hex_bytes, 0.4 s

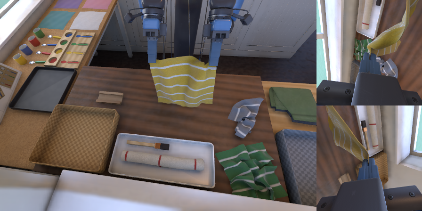R -47 401 413, -8 77 -63, -9 -64 -76, 2. L 162 401 386, -8 77 -64, 9 64 76, 2. Base. Camera 1540, -6 87 49, 100 6 0

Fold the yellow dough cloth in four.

7A07BB7F47E58017FEFFF79A8527E681A7FF7FEFFF800800800
